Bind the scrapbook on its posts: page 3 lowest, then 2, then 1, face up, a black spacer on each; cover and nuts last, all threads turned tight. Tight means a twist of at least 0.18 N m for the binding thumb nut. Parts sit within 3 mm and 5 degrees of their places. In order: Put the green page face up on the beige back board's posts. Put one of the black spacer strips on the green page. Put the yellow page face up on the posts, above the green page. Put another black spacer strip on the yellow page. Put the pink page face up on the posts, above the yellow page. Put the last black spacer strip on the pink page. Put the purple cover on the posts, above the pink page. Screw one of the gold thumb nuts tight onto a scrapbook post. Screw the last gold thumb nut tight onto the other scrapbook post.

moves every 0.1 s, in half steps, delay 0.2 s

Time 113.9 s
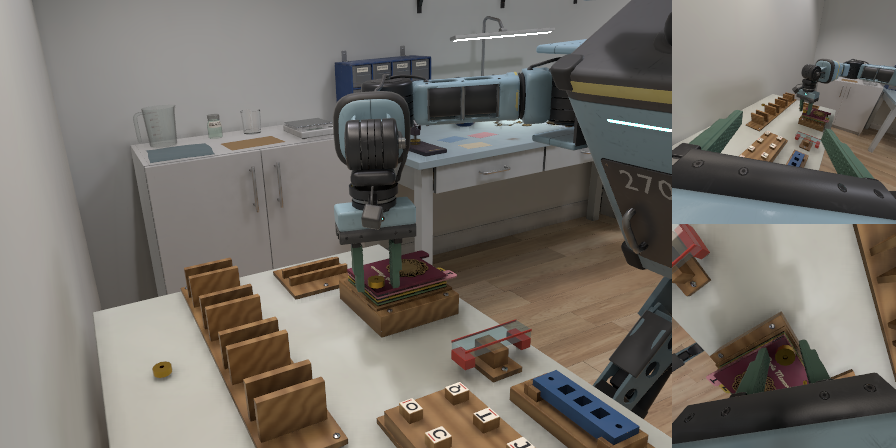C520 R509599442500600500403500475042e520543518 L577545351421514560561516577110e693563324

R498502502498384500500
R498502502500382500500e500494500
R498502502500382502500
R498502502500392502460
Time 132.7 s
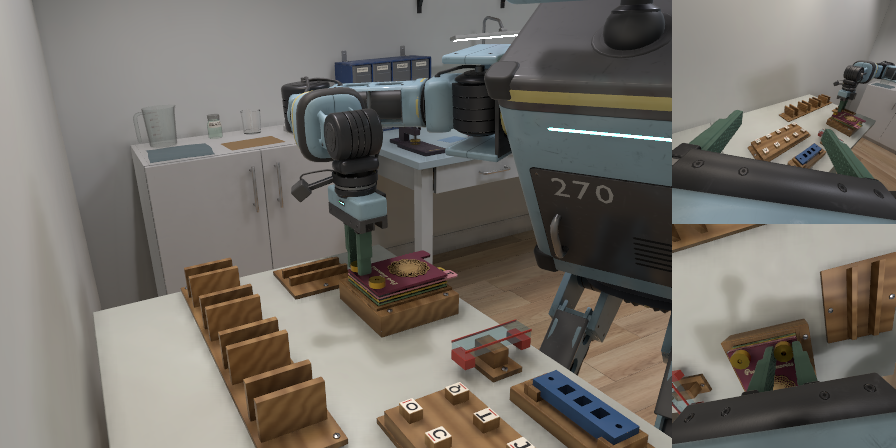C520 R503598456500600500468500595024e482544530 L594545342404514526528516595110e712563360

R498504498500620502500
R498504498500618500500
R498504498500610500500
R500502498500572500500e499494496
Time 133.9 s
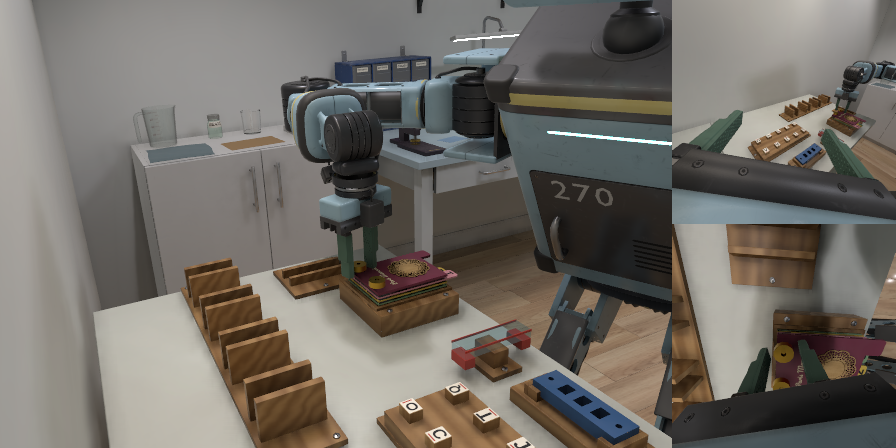C520 R502599455500600500568500574042e481543530 L594545342404514526528516595110e712564359

R500500500500386500500e500496500
R500498500500384500500
R500498500498384500500
R500502500500384500500
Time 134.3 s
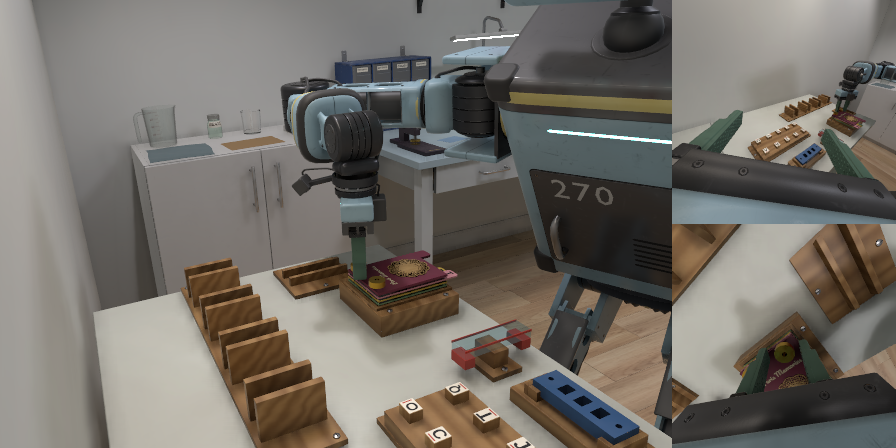C520 R502599455500600500490500600042e481544530 L594545342404514526528516595110e712564360

R500500500500386500500
R500500500500386500500e500496502
R500500500500386500500
R500500500500386500500
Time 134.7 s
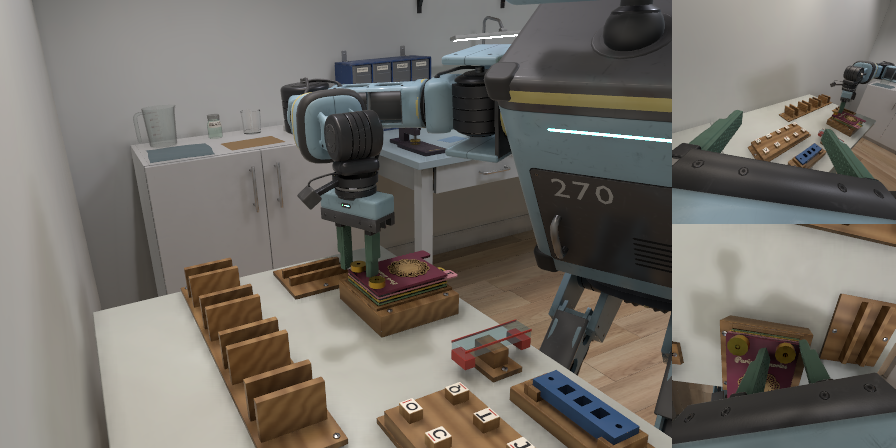C520 R502599455500600500419500558042e481544530 L594545342404514526528516595110e712563360

R500500500500386498500
R500498500500386498500e500498502
R500500500500386500500
R500500500498384500500
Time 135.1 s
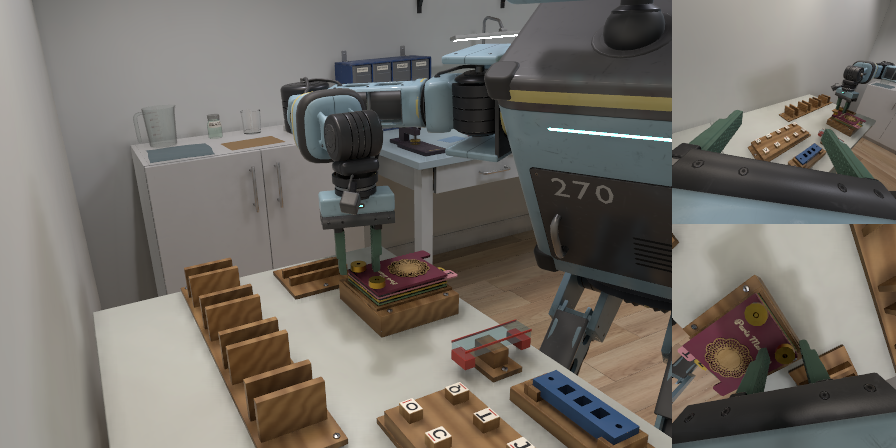C520 R502599455500600500402500479042e481544530 L594545342404514526528516595110e712563360

R500500500500384500500e500498502
R500500500500386500500
R500500498500386500500
R500500500500386498500
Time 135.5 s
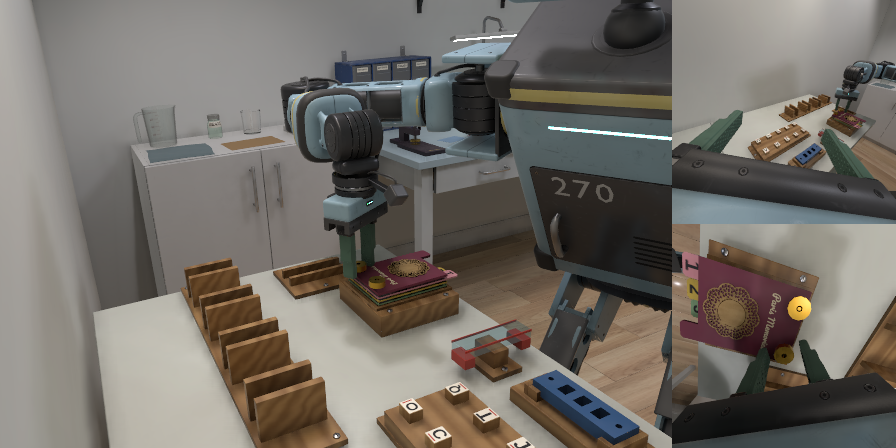C520 R502599456500600500452500412042e482544530 L594545342404514526528516595110e712563360

R500500500500386500500e500496502
R500500500500386500500
R500500500500384500500
R498500500500384500500
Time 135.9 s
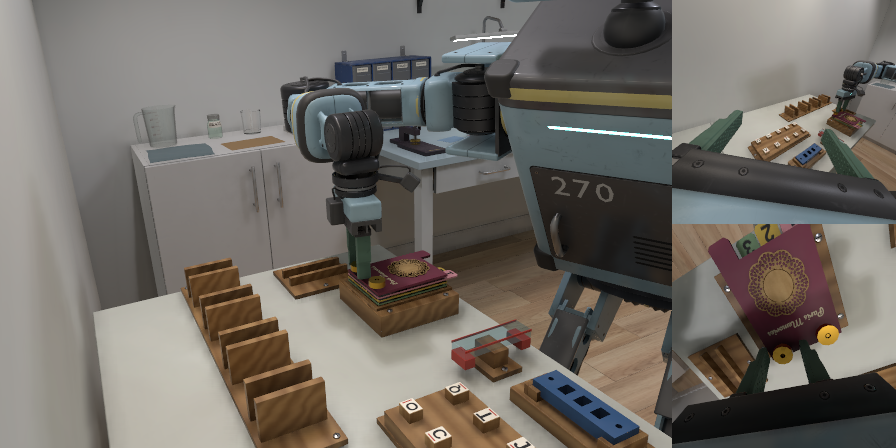C520 R502599455500600500533500406042e481544529 L594545342404514526528516595110e712563360

R498500500500386500500e499498504
R500500500500394500460
R500498500500432500460
R500498500500474500460
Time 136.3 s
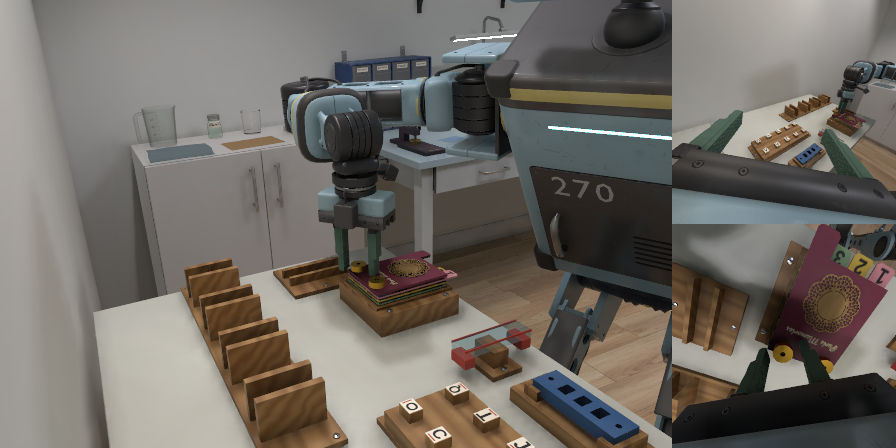C520 R502599455500600500592500462042e482544530 L594545342404514526528516595110e712563360

hold
R502500500500508500500
R502500500500548500500
R500500500500590500500e500496502
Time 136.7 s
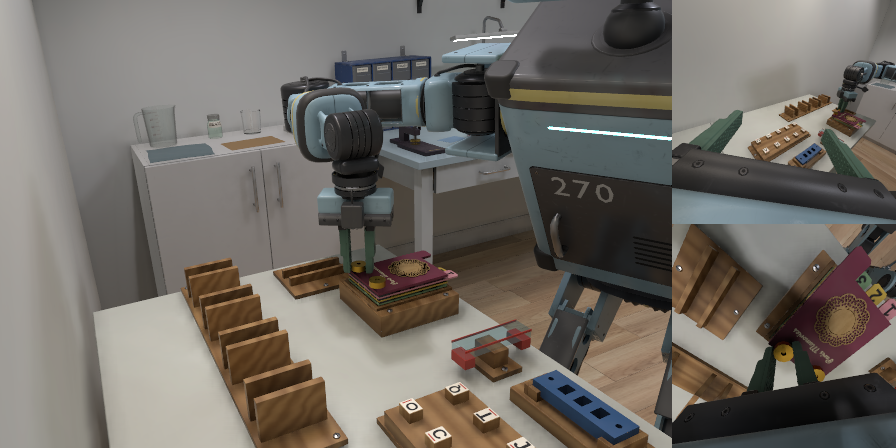C520 R502599455499600500598500481024e482544530 L594545342404514526528516595110e712563360

R500500500500610500500
R502500500500614500500
R502500498500616500500
R502500498500616500500e498498500
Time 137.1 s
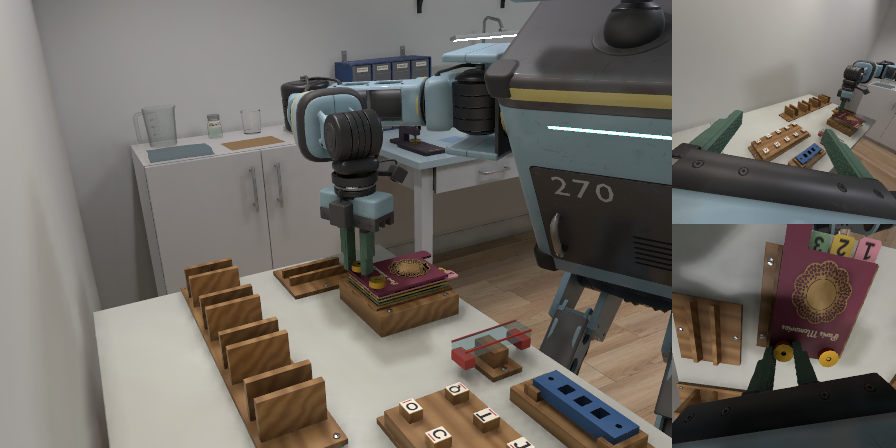C520 R502599456499600500567500426024e482543530 L594545342404514526528516595110e712563360

R502500498500614500500
R502500498500614500500
R503502496500614500500
R503502496498614500500e500496500
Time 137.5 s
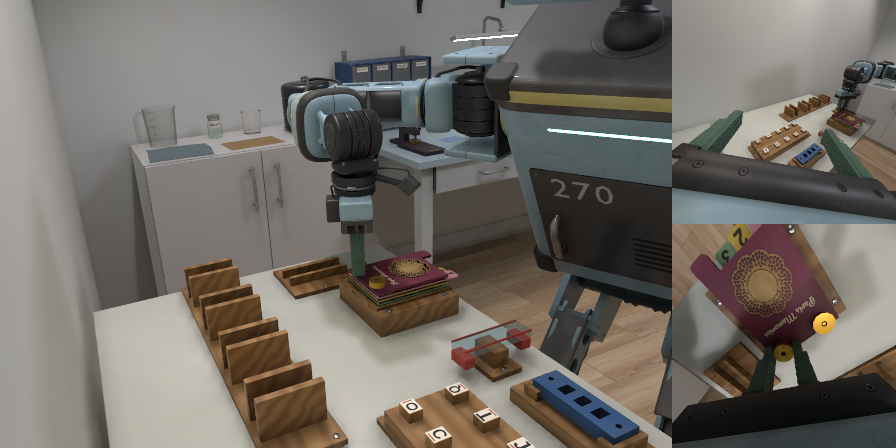C520 R502598456499600501489500401024e482543530 L594545342404514526528516595110e712564360

R503502496498616500500
R503500494500616500500
R503500494500614500500
R501502494498614500500
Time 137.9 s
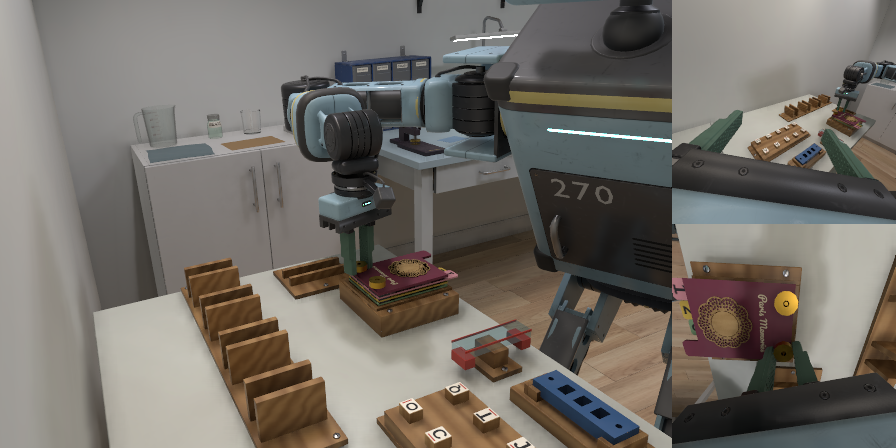C520 R502599456500600501418500443024e482543530 L594545342404514526528516595110e712564360

R501502494498614500500e500496502
R501502494498614500500
R501500494500616500500
R501500494500616500500
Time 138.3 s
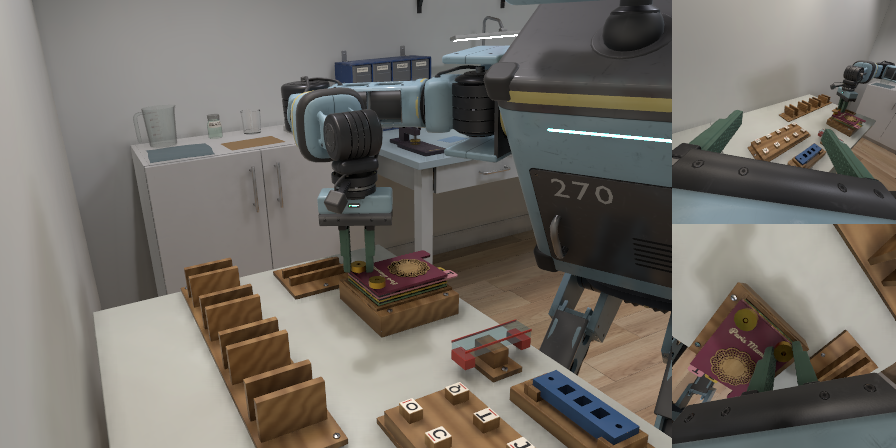C520 R502599456500600501403500523024e482544530 L594545342404514526528516595110e712563360

R499502494500614502500
R499502494498614502500e500498502
R499502496500616502500
R499500496500616500500
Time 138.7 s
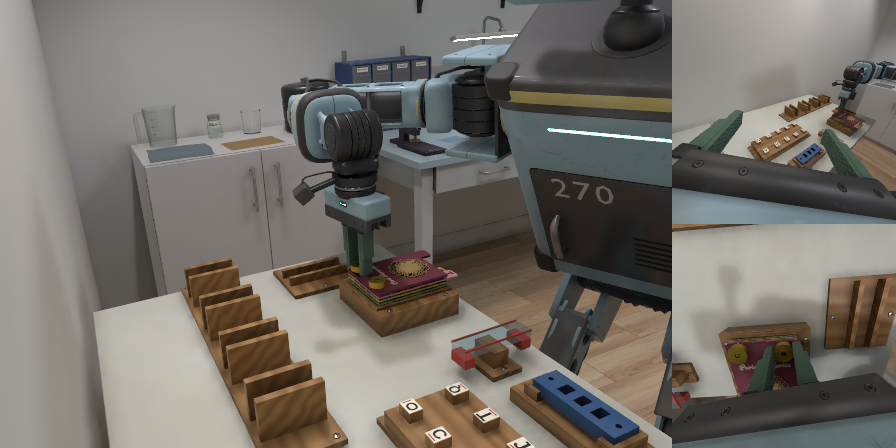C520 R503599456500600501452500588024e482544530 L594545342404514526528516595110e712563360

R499500496500614500500
R498502498500614500500e500498498
R498500498500614502500
R498500498502608500500
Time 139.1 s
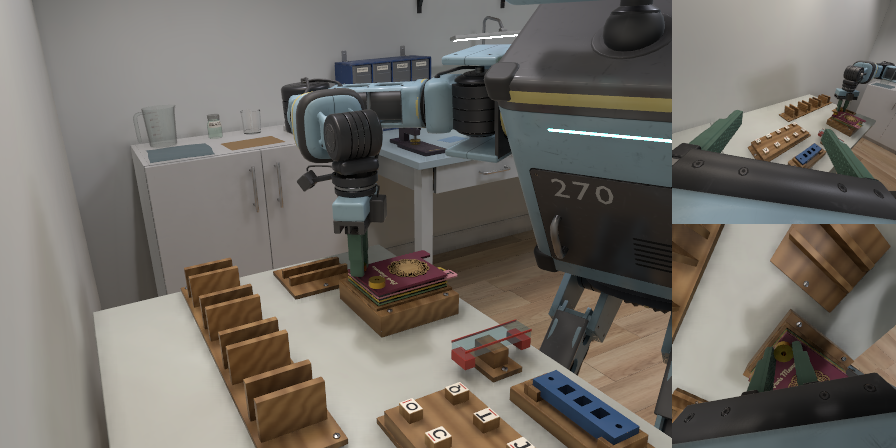C520 R503599456500600500534500594024e482544530 L594545342404514526528516595110e712563360

R498500500500568500500
R500502500500526500500
hold
hold
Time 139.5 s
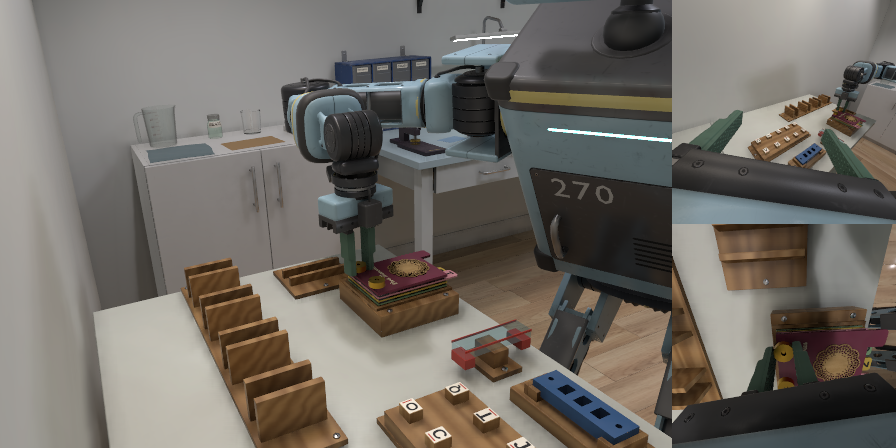C520 R502599455500600499582500557024e482544530 L594545342404514526528516595110e712563360

R500500500500452500518
R500500500500406500500e500494500
R500500500500386500500
R500500500500386500500
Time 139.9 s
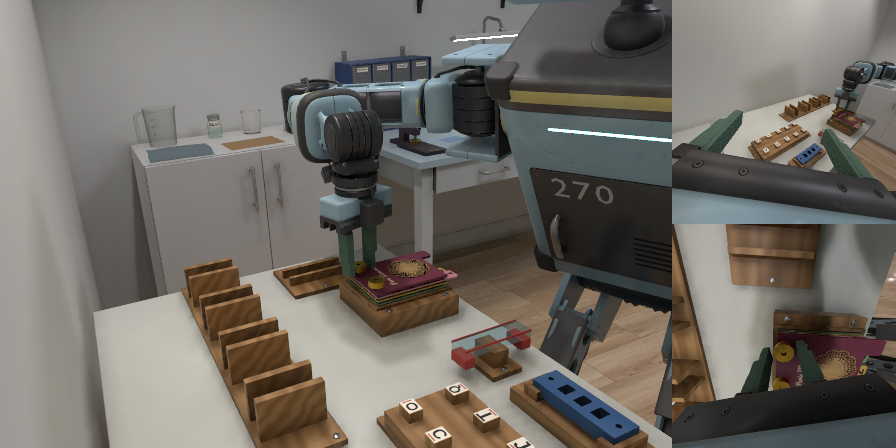C520 R502599455500600500568500574041e482544530 L594545342404514526528516595110e712563360

R500502500500386500500
R500500500500386500500
R500500500500384500500e498492498
R500500500500384500500
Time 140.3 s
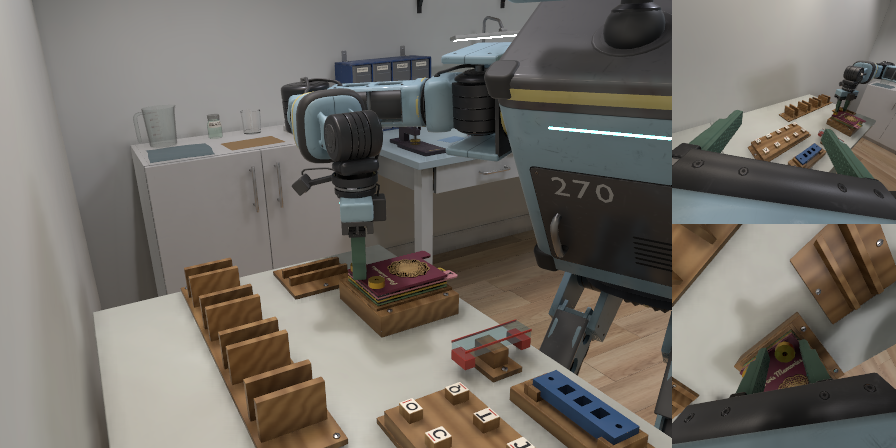C520 R502599455500600500491500600042e482544530 L594545342404514526528516595110e712563360

R500498500500386500500
R500498500500386500500
R500502500500384500500
R500500500500386498500
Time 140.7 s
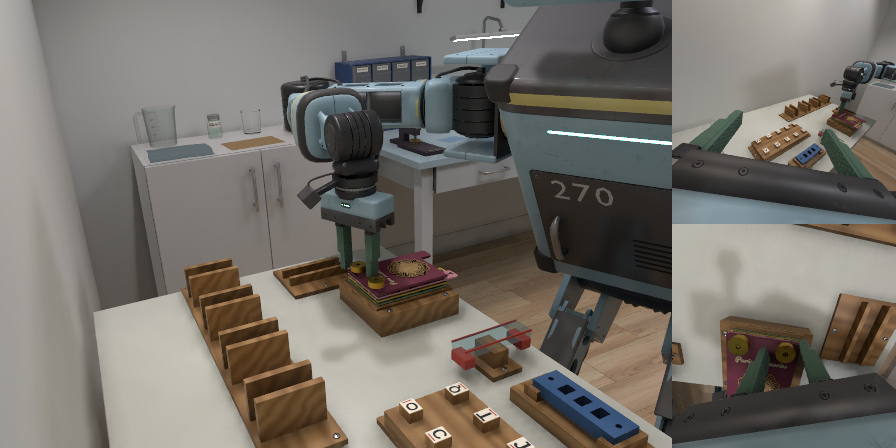C520 R502599455500600500419500559042e481543529 L594545342404514526528516595110e712564359

R500500500500386498500e500494500
R500500500498386500500
R500500500498386500500
R500502500500384500500
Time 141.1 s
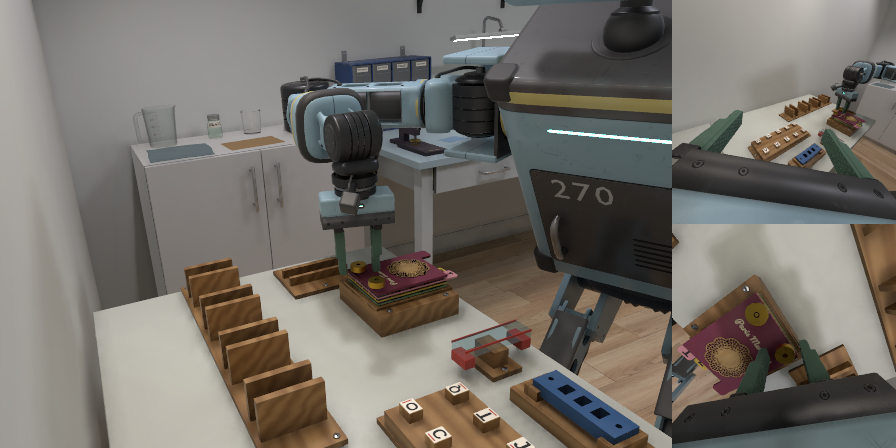C520 R502599455500600500402500478042e481544529 L594545342404514526528516595110e712564360

R500500500500384500500
R500500500500386500500e500498502
R500500500500386500500
R500500500500386500500
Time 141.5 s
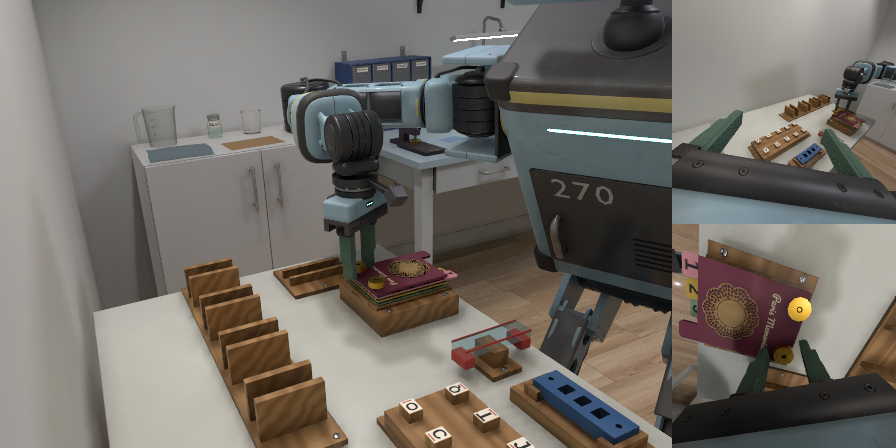C520 R502599455500600500452500412042e481544530 L594545342404514526528516595110e712564360

R500500500500386498500
R500500500500384500500e500496502
R500500500500384500500
R500500500500386500500
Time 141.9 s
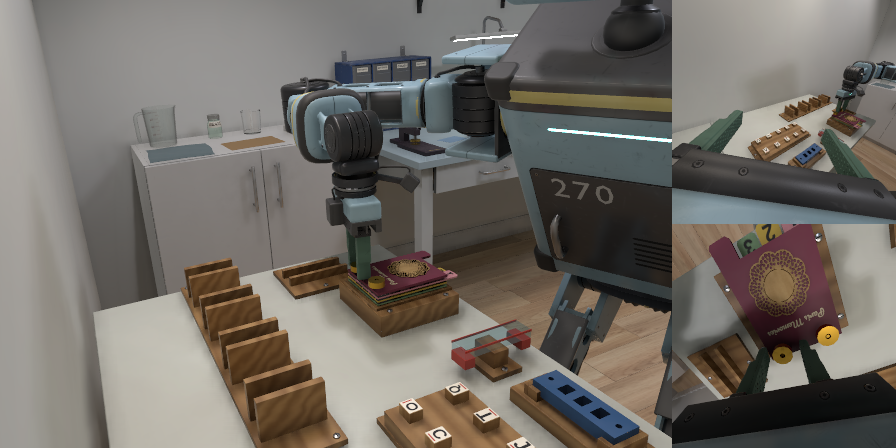C520 R502599455500600500533500406042e481544530 L594545342404514526528516595110e712563360

R500500500500386500500
R500500500500394500460e500498502
R500500500500432500460
R500500500500474500460
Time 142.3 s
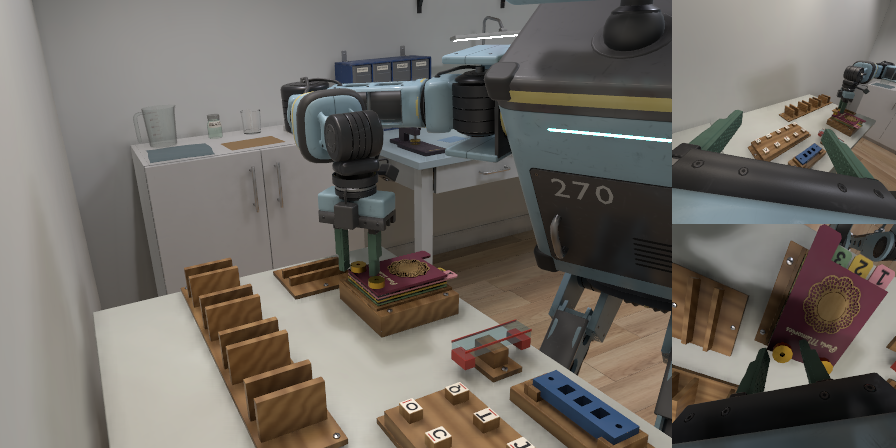C520 R502599455500600500592500462042e481544530 L594545342404514526528516595110e712563360

hold
R500500500500508500500
R500500500500548500500
R500500500500590500500
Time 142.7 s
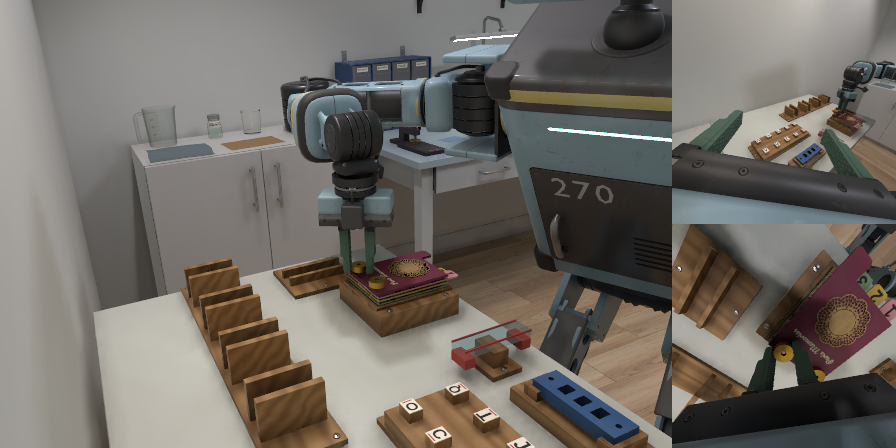C520 R502599455499600500598500481024e481543530 L594545342404514526528516595110e712563360

R502500500500610500500e500498502
R502500498500614500500
R502500498500614500500
R502500498500614500500
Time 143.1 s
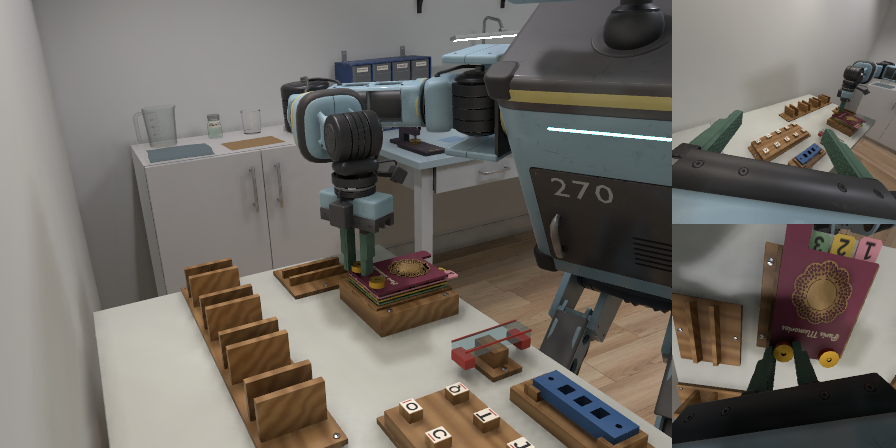C520 R502599456500600500567500426024e482544530 L594545342404514526528516595110e712563360

R502502498500616500500e498496498
R502502498500616500500
R503500496500614500500
R503500496500614500500
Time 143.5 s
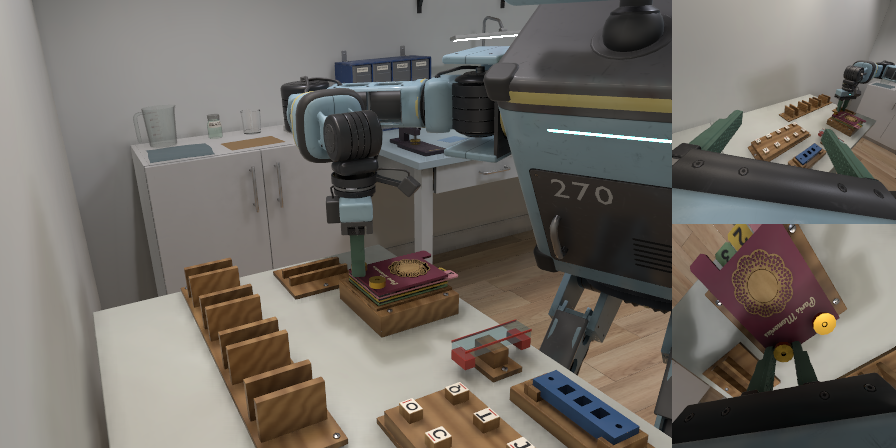C520 R502599456500600500489500401024e481543530 L594545342404514526528516595110e712564360

R503502496498614500500
R503502494498614500500e500494498
R503502494500616500500
R501500494500616500500
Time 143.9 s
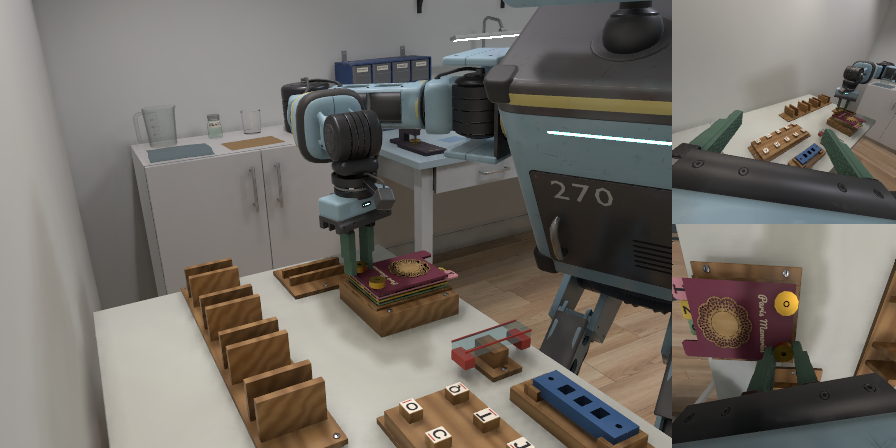C520 R502599456500600500418500442024e481544530 L594545342404514526528516595110e712564359

R501502494498614500500
R501502494498614502500
R501502494498614502500
R501500494500616502500e498498500
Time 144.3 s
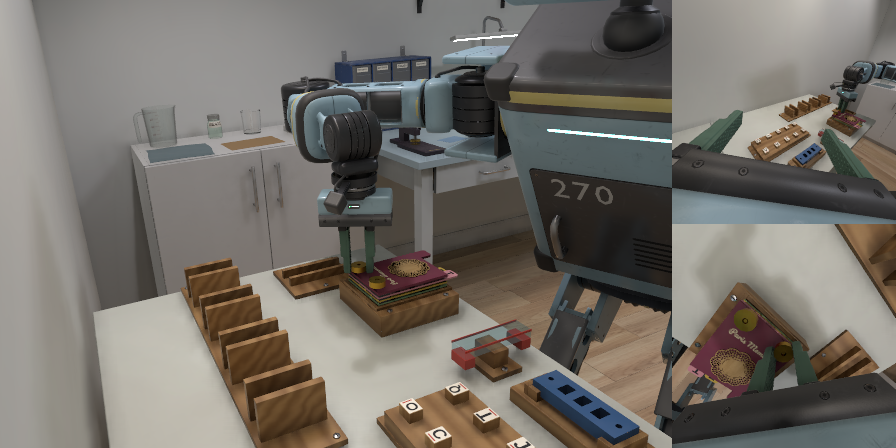C520 R502599456500600501403500523024e482544530 L594545342404514526528516595110e712564360

R499502494500616502500
R499502496500614502500
R499502496500614500500e500500500
R499502496500614500500
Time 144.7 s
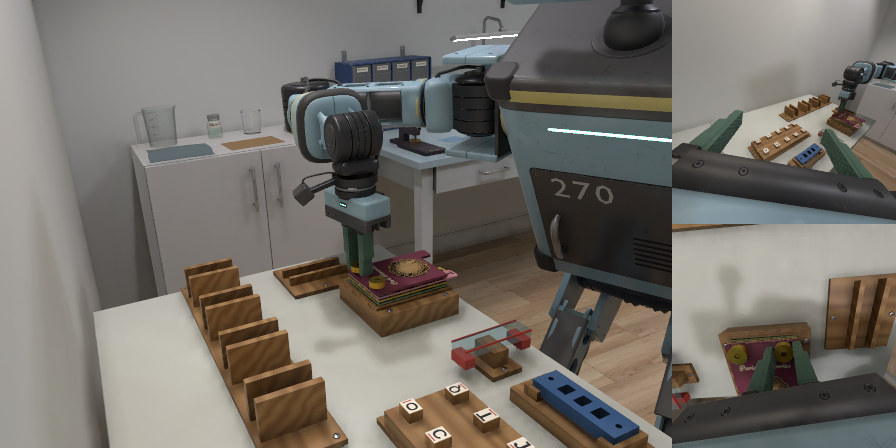C520 R503599456500600500453500588024e482544530 L594545342404514526528516595110e712563360

R499502496500614502500
R498502498500616502500e499496496
R498502498502616500500
R498500498500608500500
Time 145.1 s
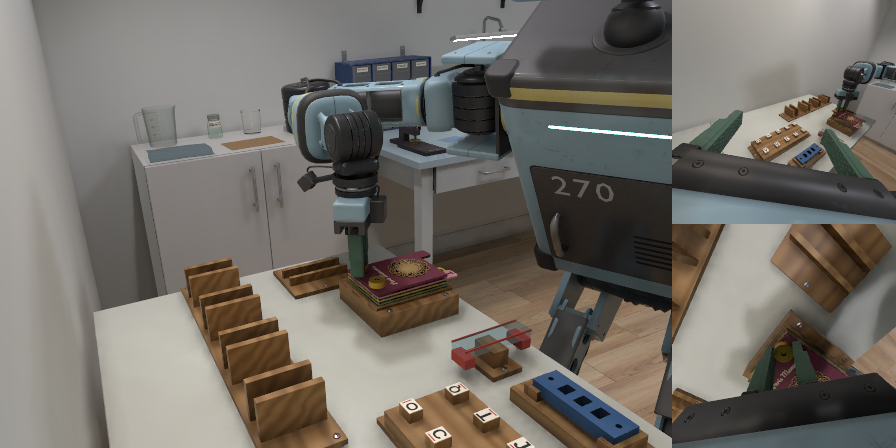C520 R503599456500600500534500594024e482544530 L594545342404514526528516595110e712563360

R500502498500568500500
hold
R500500500500504500500
hold
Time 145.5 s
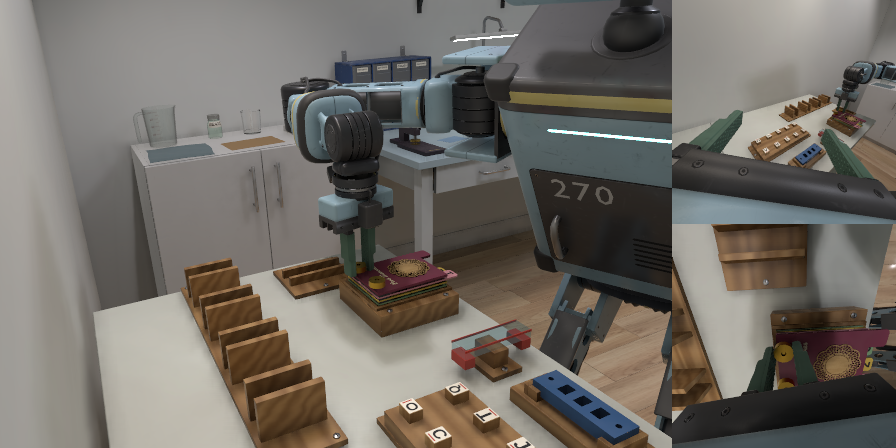C520 R502599455500600500582500557024e481544530 L594545342404514526528516595110e712564360

hold
R500500500500452500517
R500500500500406500500
R500500500500388500500
R500502500500386500500e500496498
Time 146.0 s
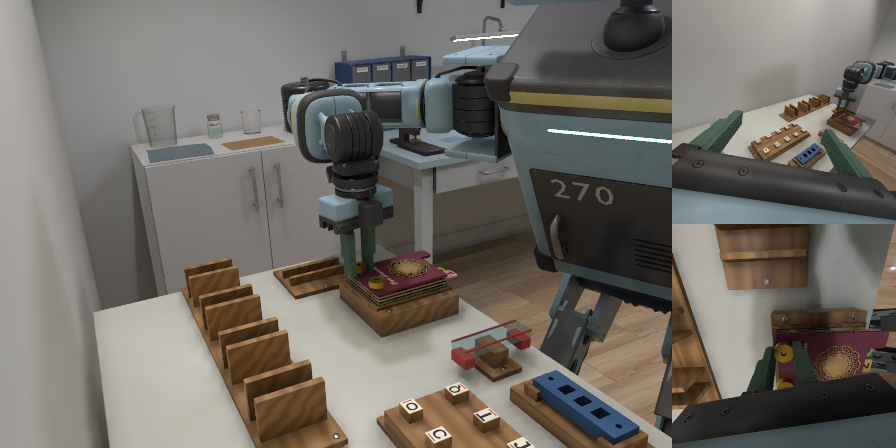C520 R502599455500600500575501566027e482544530 L594545342404514526528516595110e712564360

R500502500500384500500
R500500500500384500500
R500500500500386500500
R500498500500386500500e500498502
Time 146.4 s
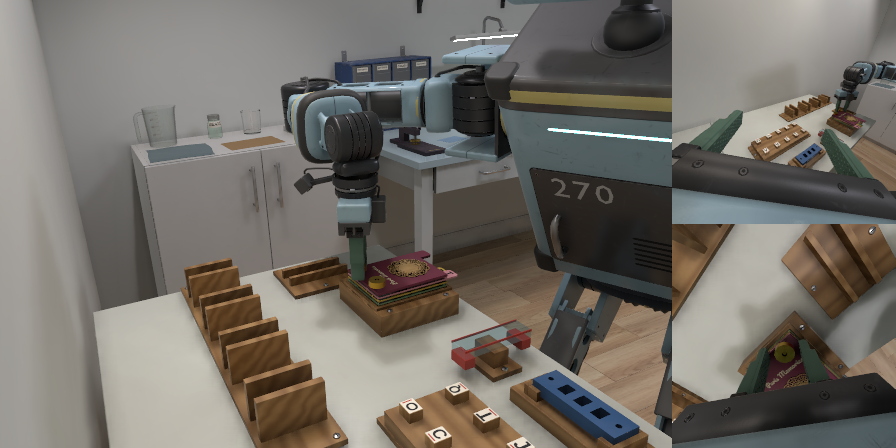C520 R502599455500600500501500600041e482544530 L594545342404514526528516595110e712563360

R500500500500386500500
R500500500500386500500
R500500500500386500500e500498502
R500500500500386498500
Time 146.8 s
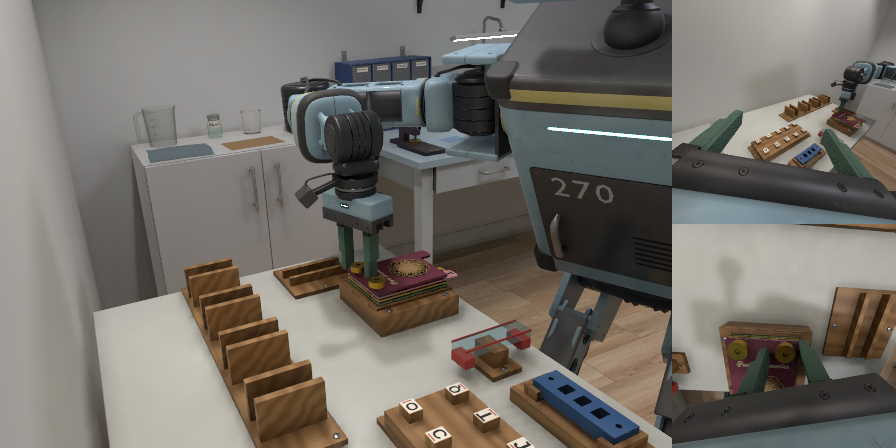C520 R502599455500600500426500567041e482544530 L594545342404514526528516595110e712563360

R500500500500384498500
R500500500500384500500
R500500500498386500500e500492498
R500500500498386500500
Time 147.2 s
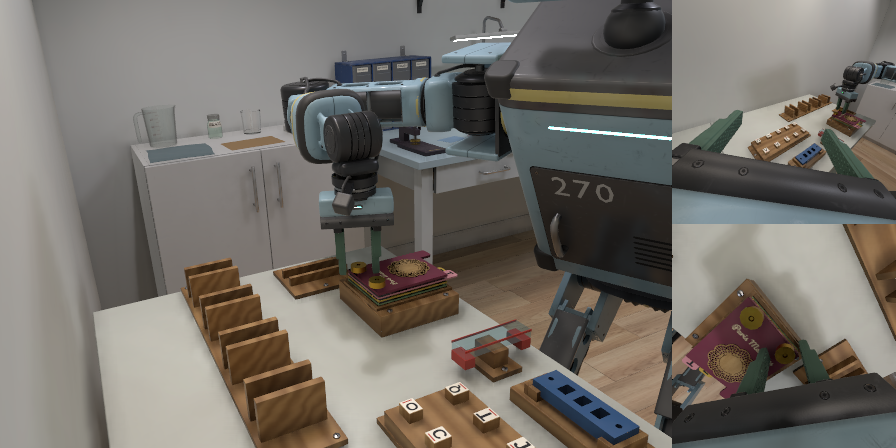C520 R502599455500600500401500489041e481544529 L594545342404514526528516595110e712563360

R500500500500386500500
R500500500500386500500
R500500500500384500500
R500500500500384500500
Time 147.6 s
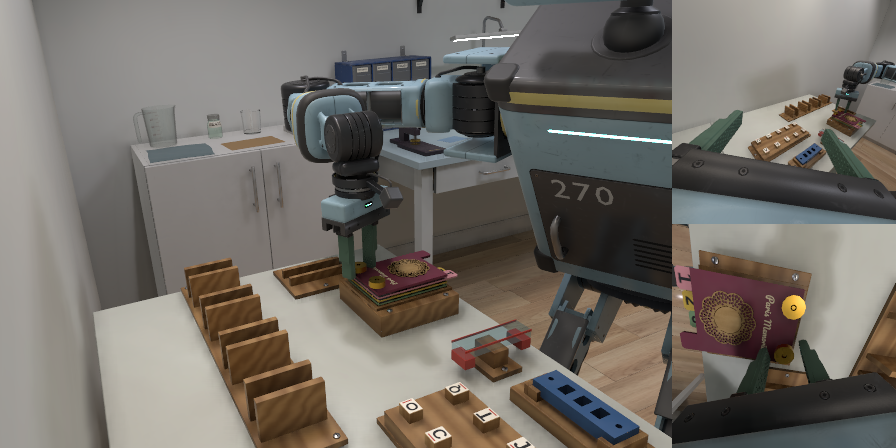C520 R502599456500600500442500418041e481543530 L594545342404514526528516595110e712564360

R500500500500386500500e500496500
R500500500500386500500
R500500500500386500500
R500500500500384498500
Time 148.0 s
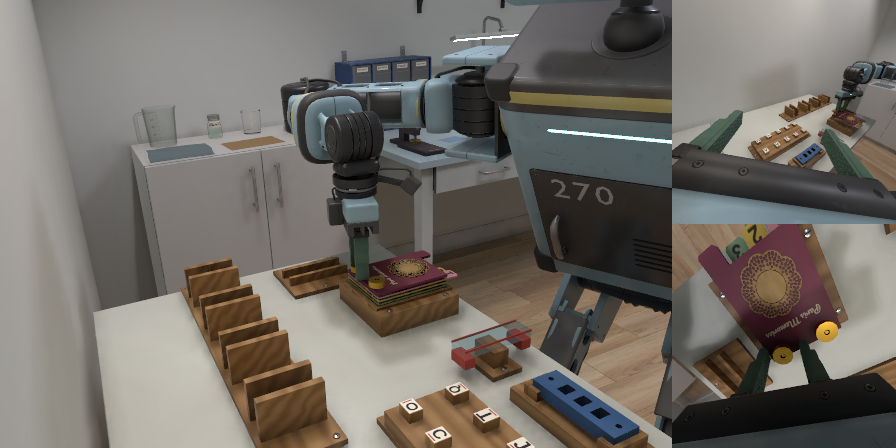C520 R502599455500600500523500403041e481544530 L594545342404514526528516595110e712563360

R500500500500384500500e500498502
R500500500500394500460
R500500500500432500500
hold
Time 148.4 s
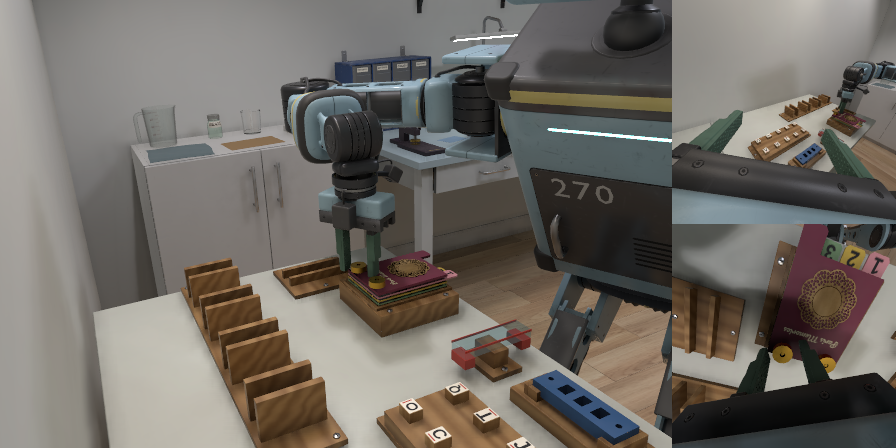C520 R502599455500600500588500453041e481544530 L594545342404514526528516595110e712563360

hold
R500500500500508500500
R500500500500548500500
R500500500500590500500
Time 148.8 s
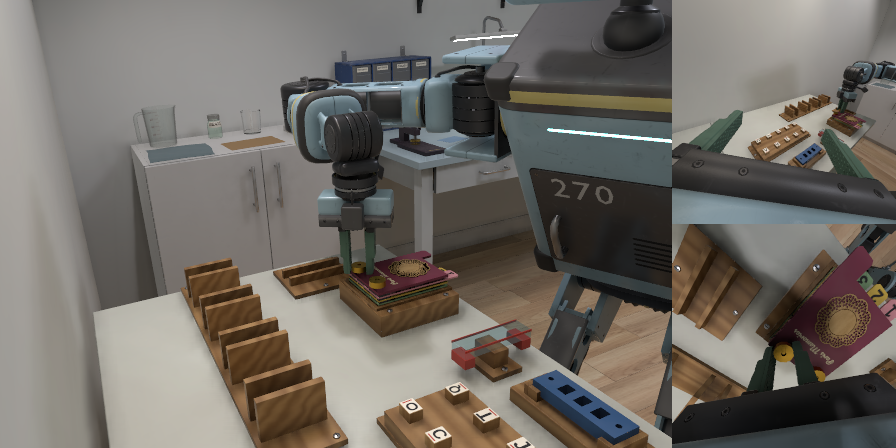C520 R502599455500600500598500482025e481544530 L594545342404514526528516595110e712563360

R500500500500610500500e500496500
R502500500500614500500
R502500498500614500500
R502502498500616500500
